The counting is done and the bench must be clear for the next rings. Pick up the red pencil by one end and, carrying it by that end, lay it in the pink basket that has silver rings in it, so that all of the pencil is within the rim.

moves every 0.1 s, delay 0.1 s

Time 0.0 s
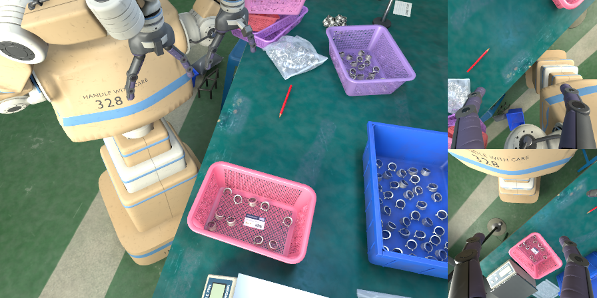C553 R465623387500600500587500550126t500426646i500574647e408583379 L505642436500600500413500450126t500575646i500426647e523580490

R498499500 L498499500
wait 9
R498497501 L499496501
R498492501e501494501 L499491501e491490506
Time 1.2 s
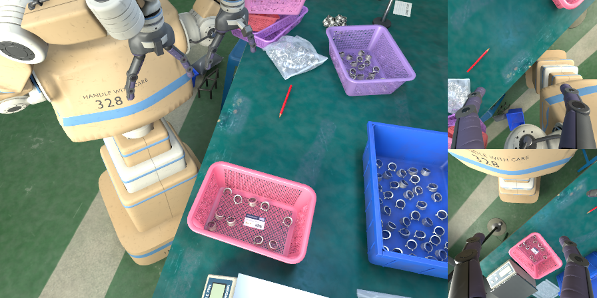C553 R465623387500600500587500550126t500426646i500574647e408583379 L505642436500600500413500450126t500575646i500426647e523580490

R498484501e501486502 L498484501e487480509
R498477502e501480502 L498478501e486473509
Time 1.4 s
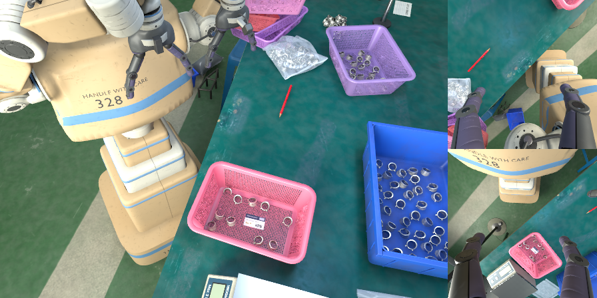C553 R465619387500600500587500550126t500426646i500574647e408580380 L505638436500600500413500450126t500575646i500426647e520576493

R498473501e502480501 L498474501e485472507
R499472500e501479502 L499471500e484471506
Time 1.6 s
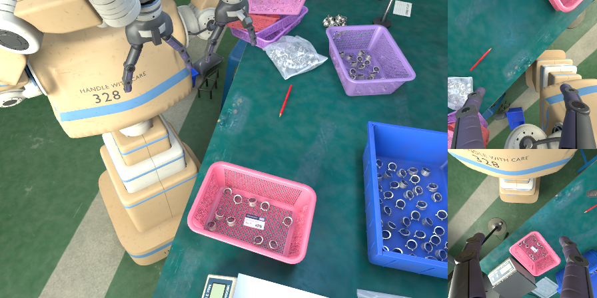C553 R465614388500600500587500550126t500426646i500574647e408576380 L505633436500600500413500450126t500575646i500426647e517570494

R498473500e500478503 L499472500e487473505
R498476500e500479503 L499476500e492475503
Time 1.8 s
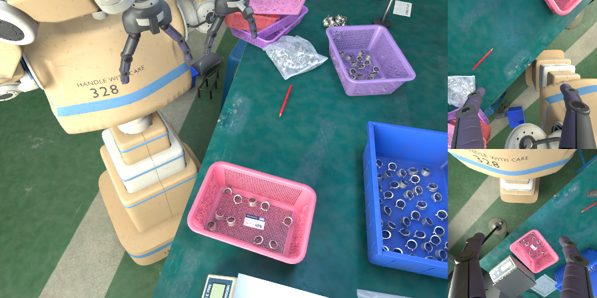C553 R465609388500600500587500550126t500426646i500574647e408571380 L505628436500600500413500450126t500575646i500426647e514564495

R498477501e499478503 L498477501e494476503
R499478501e499478503 L498478501e494476502
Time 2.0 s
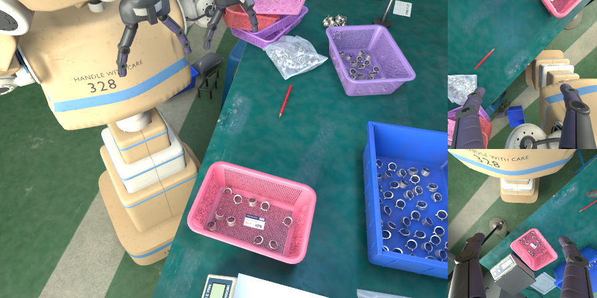C553 R465604388500600500587500550126t500426646i500574647e407567381 L505623436500600500413500450126t500575646i500426647e512559496

R499478500e499478503 L498477500e494476502
R498479500e499479502 L499478500e495477501
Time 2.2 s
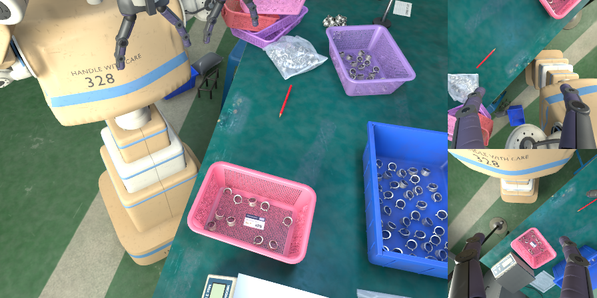C553 R465600388500600500587500550126t500426646i500574647e407562382 L505619436500600500413500450126t500575646i500426647e511554496

R498479500e500480501 L499478500e495477502
R498479500e500479501 L499479500e496477502
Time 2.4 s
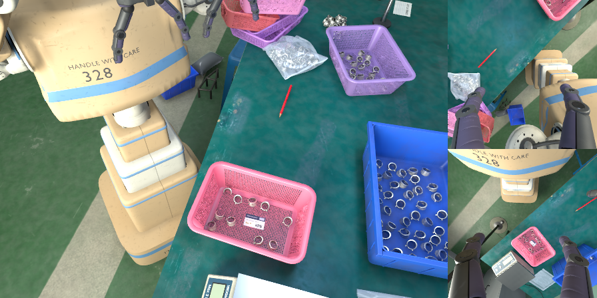C553 R465597388500600500587500550126t500426646i500574647e407560382 L505616436500600500413500450126t500575646i500426647e510552497

R498478500e500478502 L498478500e498476501
R498480500e499477502 L498480500e502477499
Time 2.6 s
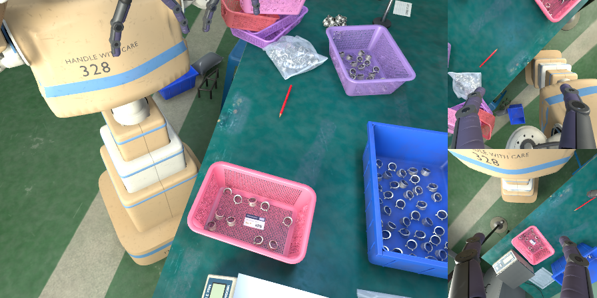C553 R465592387500600500587500550126t500426646i500574647e406555382 L506611436500600500413500450126t500575646i500426647e509547497

R498499501e501497500 L498499500e503497499
Re502511499 Le500509499
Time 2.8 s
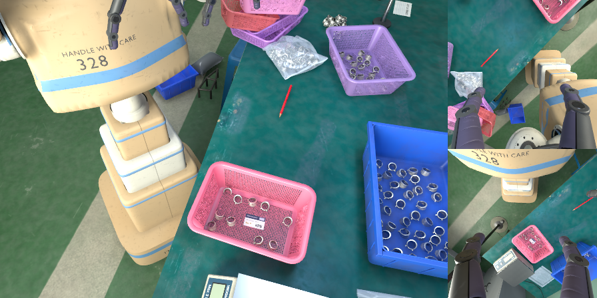C553 R465590388500600500587500550126t500426646i500574647e406550383 L505609436500600500413500450126t500575646i500426647e510542497

L499504501
R498496500
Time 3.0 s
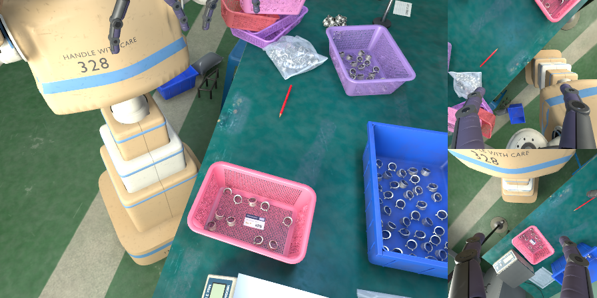C553 R465592387500600500587500550126t500426646i500574647e406553382 L506611436500600500413500450126t500575646i500426647e509545497

hold
Lt500499500i500501500
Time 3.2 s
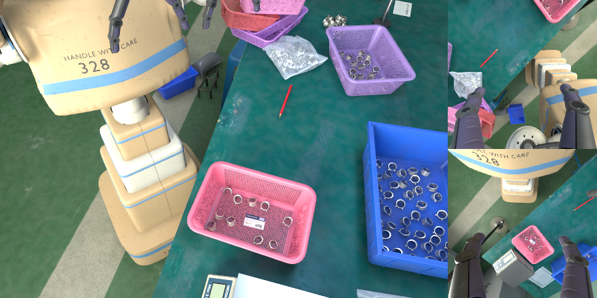C553 R465591387500600500587500550126t500426646i500574647e406553382 L505610436500600500413500450126t500575646i500426647e509545497

L503499499498497500500t500488500i500512500
L509498498494492501500i500512500e516509505
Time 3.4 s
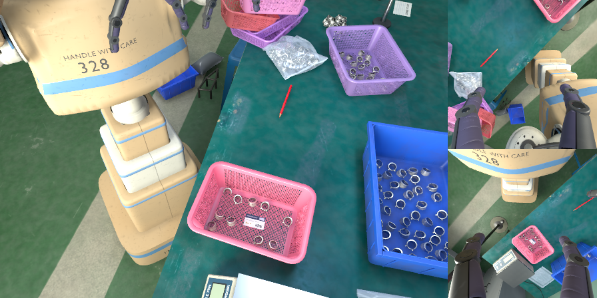C553 R465591388500600500587500550126t500426646i500574647e406553382 L506610436500600500413500450126t500573646i500427647e509545497

L518497498490484503500t500490500i500511500e528518511
L527498498487477505500t500493500i500511500e530525516
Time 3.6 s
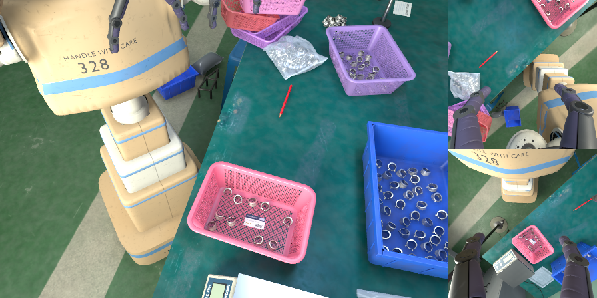C553 R465591387500600500587500550126t500426646i500574647e406553382 L508610435499600495417496444109t500563646i500437647e511546498

L533500500486472507500t500494500i500511500e527529521
L535503502486469508500t500495500i500511500e520530524
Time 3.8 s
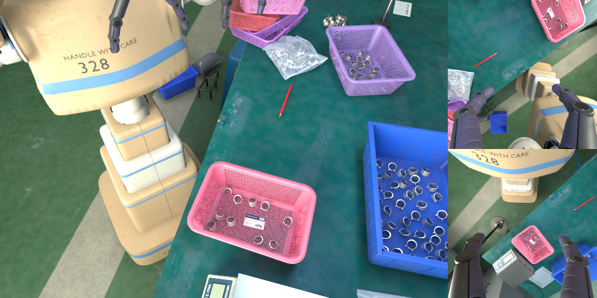C553 R465591388500600500587500550126t500426646i500574647e406553382 L517610435495598482433483428096t500558647i500445647e520555504

L535506503488469510500t500494499i500511499e511527526
L535510504489468511500t500493500i500511495e505526526
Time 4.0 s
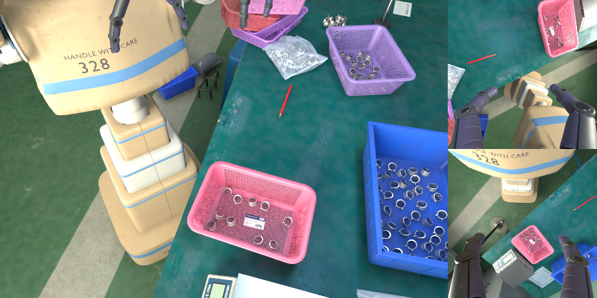C553 R465591388500600500587500550126t500426646i500574647e406553382 L522611435493596474447474419089t500556646i500450647e522558507

L535515505490468512500t500492500i500512490e504527524
L536520506491468514500t500492499i500513485e508532522
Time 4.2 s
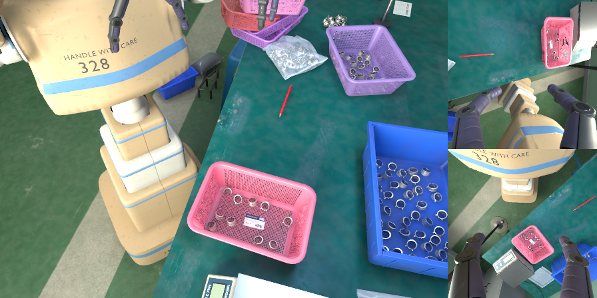C553 R465591387500600500587500550126t500426646i500574647e406553382 L530614435492593465469464412076t500551646i500458644e524563512

L534526505492469515500t500492496i500511488e509532518
L531532504494470515500t500492493i500510494e511535515
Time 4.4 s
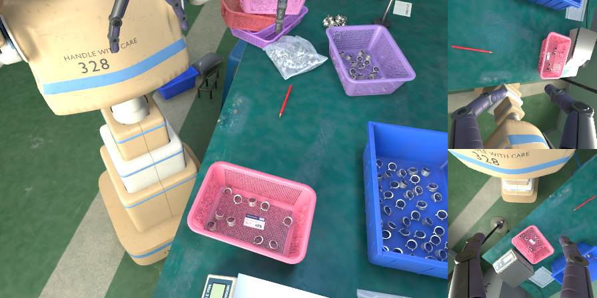C553 R465591388500600500587500550126t500426646i500574647e406553382 L537618436490590457493456410062t500546646i500467634e525570517

L526539502496470516500t500492490i500510498e514537510
L522545500498471517500t500488488i500505500e514535506
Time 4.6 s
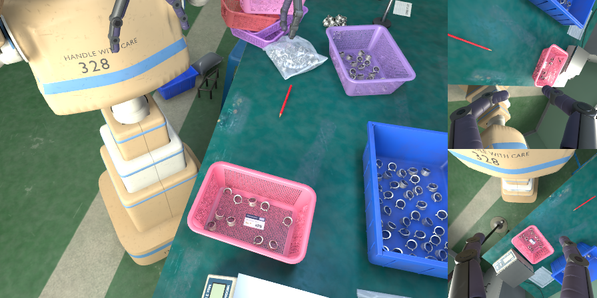C553 R465591388500600500587500550126t500426646i500574647e406553382 L544626437489587451517454413051t500540641i500472631e528577520

L516549497501474516500t500490491i500505500
L510553495503475517500t500492495i500505500
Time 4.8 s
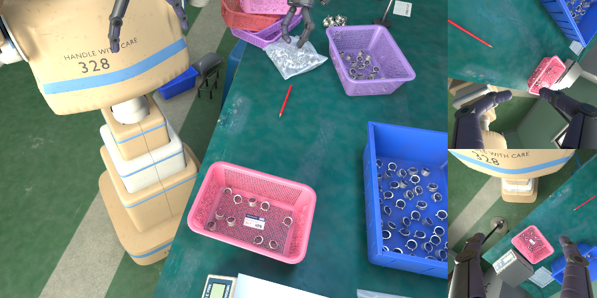C553 R465591388500600500587500550126t500426646i500574647e406553382 L548636436487585448539456419039t500532633i500476631e531584521

L504554494505477517500t500495499
L500556494507478516500t500495500
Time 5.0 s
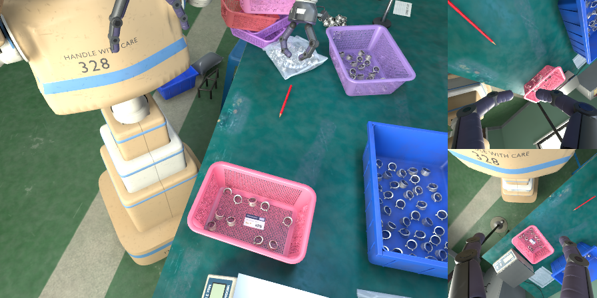C553 R465591387500600500587500550126t500426646i500574647e406552382 L550647435485584448557465426032t500528630i500479631e533589521

L496557494510479515500t500494500
L492556494513481513500t500496499i500502499
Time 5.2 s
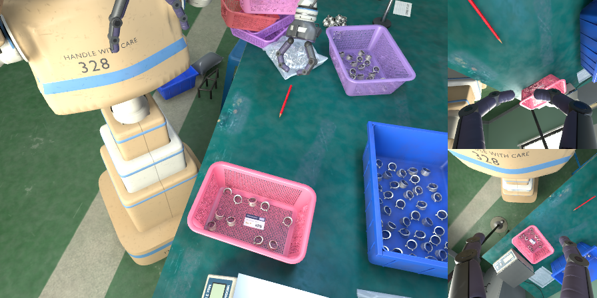C553 R465591387500600500587500550126t500426646i500574647e406552382 L550662433482586452574480436026t500524630i500481631e538594516

L489557496516483509500t500494497i500508496
L488558499519485505500t500500499i500502499
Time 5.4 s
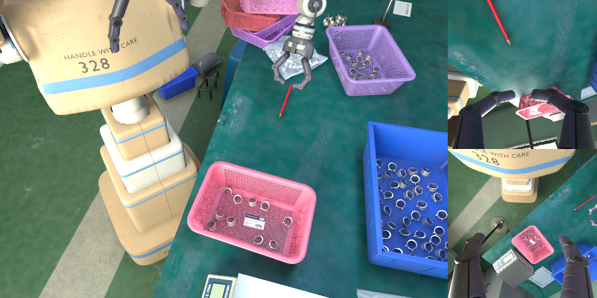C553 R465591387500600500587500550126t500426646i500574647e406552382 L548671432480588457581490442023t500522630i500482630e541596514

L491554505522487500500t500497499i500506498
L495550512524489495500t500500502i500496502
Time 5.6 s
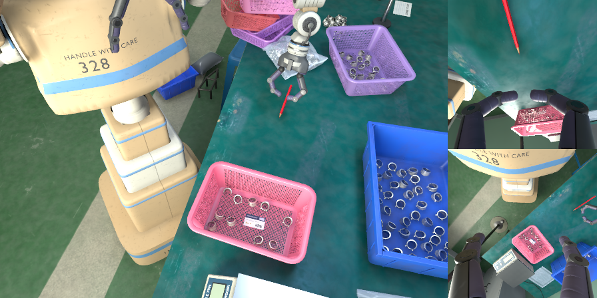C553 R465591387500600500587500550126t500426646i500574647e406552382 L546683433481593468586500449018t500520629i500485629e546601508

L502540516523491490500
L508528518518492489500t500500501i500495502
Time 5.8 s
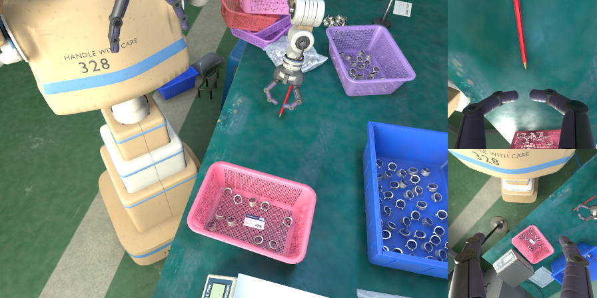C553 R465591387500600500587500550126t500426646i500574647e406552382 L546696437489599487591504458019t500520630i500484630e551613497

L511517516513494490500
L510509512508496493500
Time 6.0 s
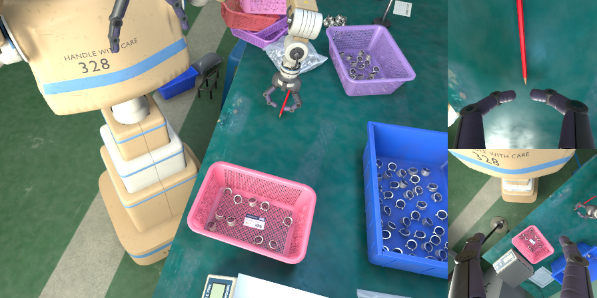C553 R465591387500600500587500550126t500426646i500574647e406552382 L549700440496600496593502463021t500520630i500482630e552617493

L506504507504498495500
L502500503502499498500
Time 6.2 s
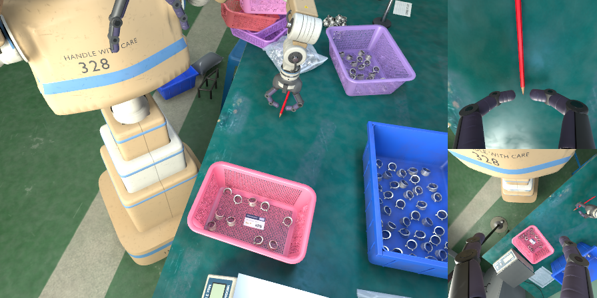C553 R465591388500600500587500550126t500426646i500574647e406552382 L550701442499600499593501464021t500520630i500482630e552618492

hold
L499498500
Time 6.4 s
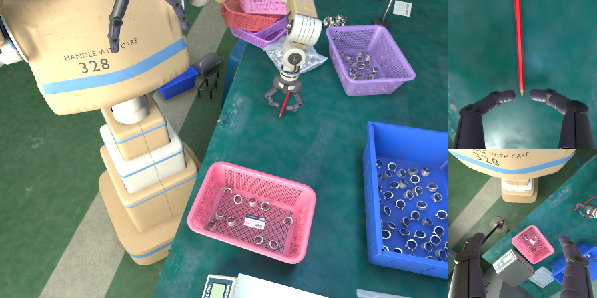C553 R465591387500600500587500550126t500426646i500574647e406552382 L551701442500600500593500464021t500520630i500481630e552618492

hold
L499500501
L498502500
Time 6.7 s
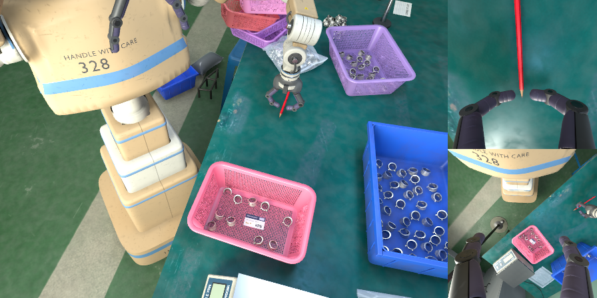C553 R465591387500600500587500550126t500426646i500574647e406552382 L551702442500600500593500464021t500520630i500481630e552618492

L498503500
L498504500
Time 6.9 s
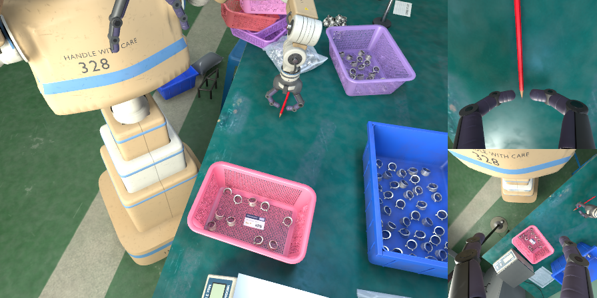C553 R465591387500600500587500550126t500426646i500574647e406552382 L551702442500600500593500464021t500520630i500481630e552618492

L498504499
L498504499
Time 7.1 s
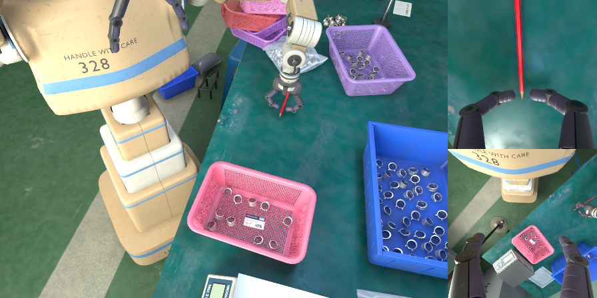C553 R465591387500600500587500550126t500426646i500574647e406552382 L551704442500600500593500464021t500520630i500481630e552619491

L498504500
L498504500
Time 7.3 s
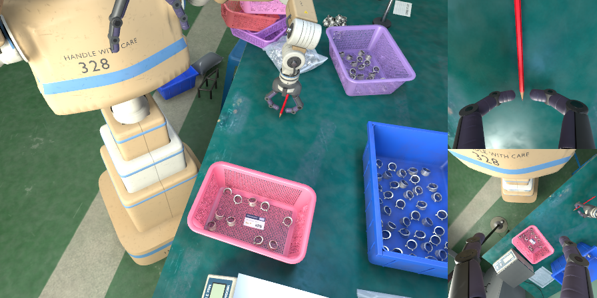C553 R465591387500600500587500550126t500426646i500574647e406552382 L550705442500600500593500464021t500520630i500481630e552620491

L498504500500500499500
L498504500
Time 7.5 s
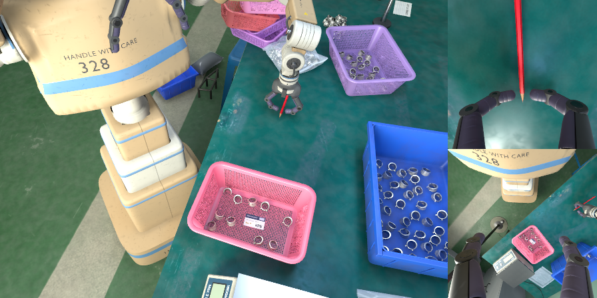C553 R465591388500600500587500550126t500426646i500574647e406552382 L550706442500600500593500464021t500520630i500481630e552620491

L498503500e501499497
L498503499
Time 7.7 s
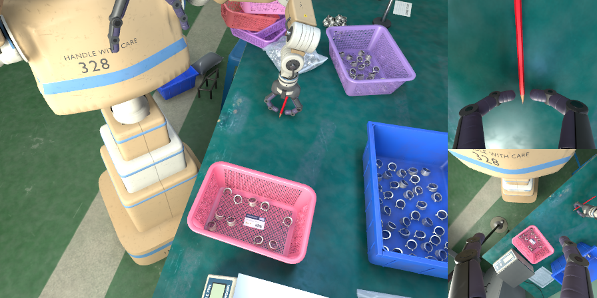C553 R465591387500600500587500550126t500426646i500574647e406552382 L550707442500600500593500464021t500520630i500481630e552621491

L498503499
L498504500
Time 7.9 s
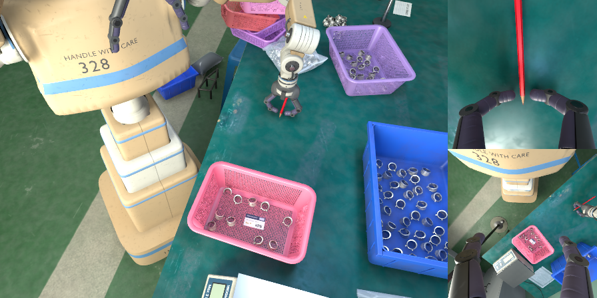C553 R465591387500600500587500550126t500426646i500574647e406553382 L550708441500600500593500464021t500520630i500481630e553620490

L499498500
hold
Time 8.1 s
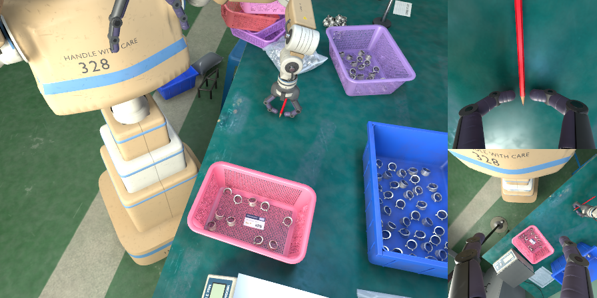C553 R465591387500600500587500550126t500426646i500574647e406553382 L550709441500600500593500464021t500519629i500481630e553621490

hold
L498499501
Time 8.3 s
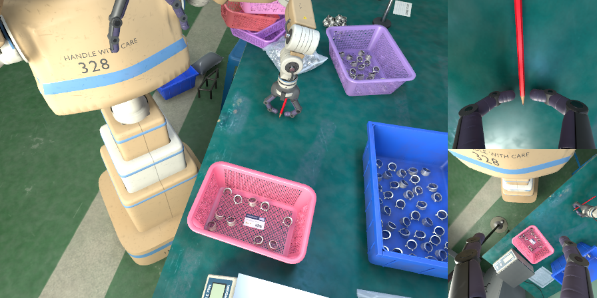C553 R465591387500600500587500550126t500426646i500574647e406553382 L550708441500600500593500464022t500519630i500481630e553621490

hold
hold
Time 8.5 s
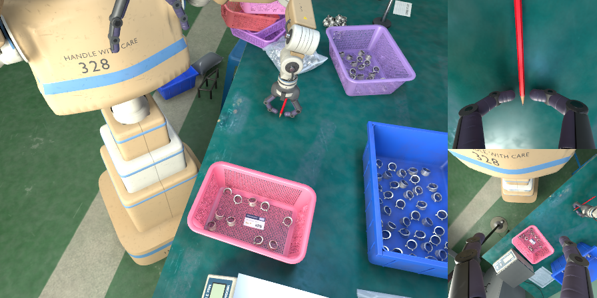C553 R465591387500600500587500550126t500426646i500574647e406553382 L550708441500600500593500464021t500519630i500482630e553620490

Lt500498500i500501500
Lt500494500i500505500
hold
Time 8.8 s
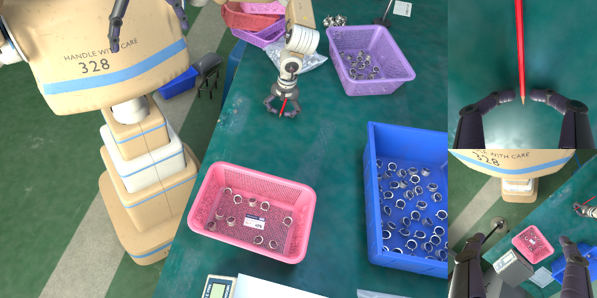C553 R465591387500600500587500550126t500426646i500574647e406553382 L550708441500600500593500464020t500518630i500482630e553620490

hold
L499499500t500497500i500504500
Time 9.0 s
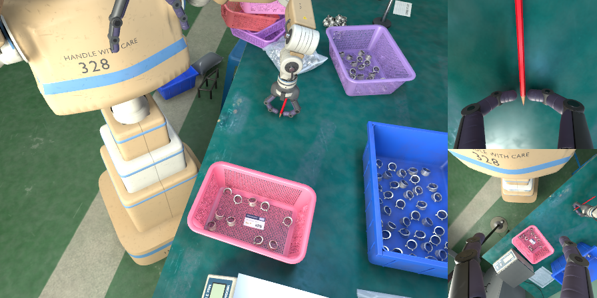C553 R465591387500600500587500550126t500426646i500574647e406553382 L550708442500600500593500464013t500515630i500485630e553620490

Li500504500
Lt500497500i500504500
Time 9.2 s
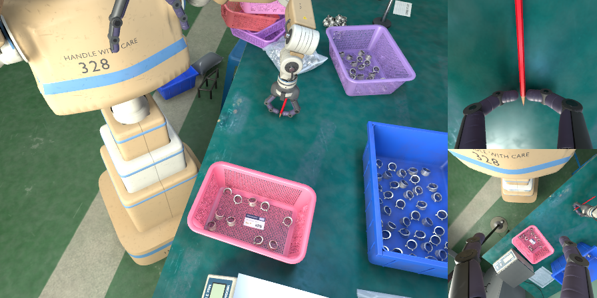C553 R465591387500600500587500550126t500426646i500574647e406553382 L550709441500600500593500464010t500513630i500487630e553620490

Lt500497501i500504501
L498500500t500497501i500504501
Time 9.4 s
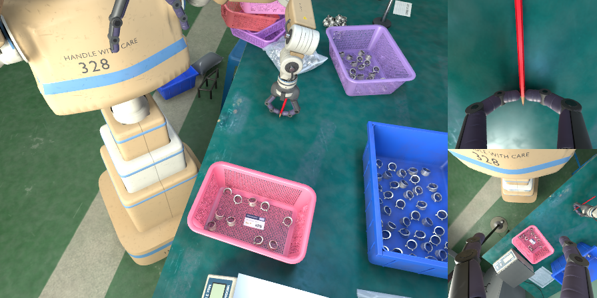C553 R465591387500600500587500550126t500426646i500574647e406553382 L550709441500600500593500464006t500512630i500489630e553621490

Lt500501500i500501500
L499500500t500499498i500504497
L499499500
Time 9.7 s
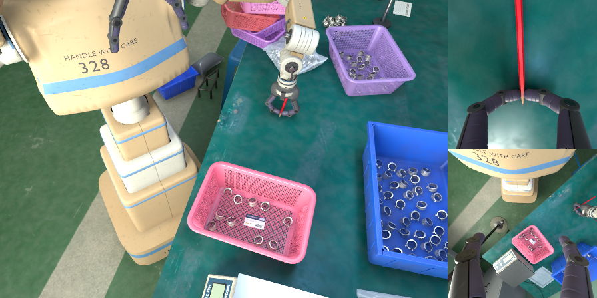C553 R465591388500600500587500550126t500426646i500574647e406553382 L550708441500600500593500464004t500511630i500491630e553621490

L499499500t500497499i500504498
hold
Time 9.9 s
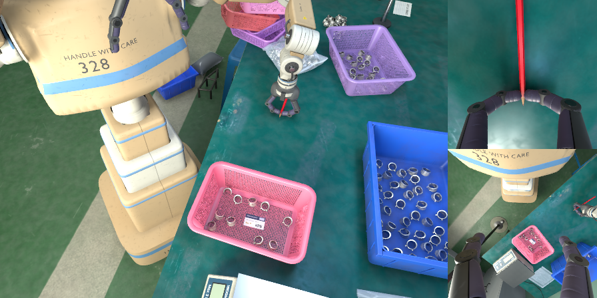C553 R465591387500600500587500550126t500426646i500574647e406553382 L550709441500600500593500464002t500511629i500492629e553621490

hold
L500490499
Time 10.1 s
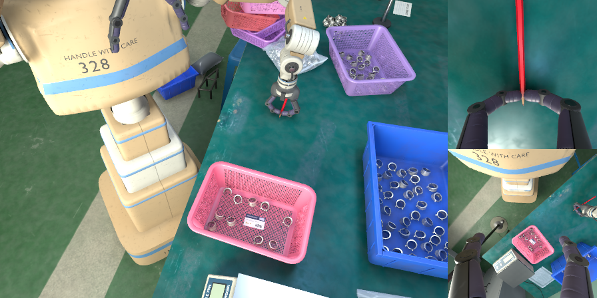C553 R465591387500600500587500550126t500426646i500574647e406553382 L550709441500600500593500464002t500510629i500491629e553621490

L501481497500498500500
L505474491500495501500i500505498e503491494
